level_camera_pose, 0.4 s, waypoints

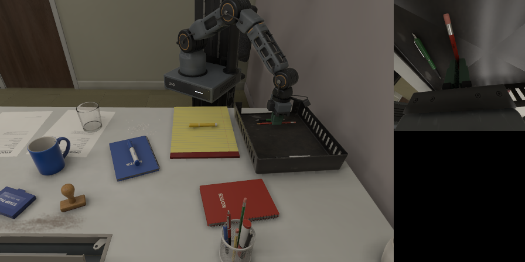R 334 581 909, -1 100 0, 7 0 -100, 6. Camera 629, 0 57 82, 100 0 0
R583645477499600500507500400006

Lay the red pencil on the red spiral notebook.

R581629473499600500507500400000
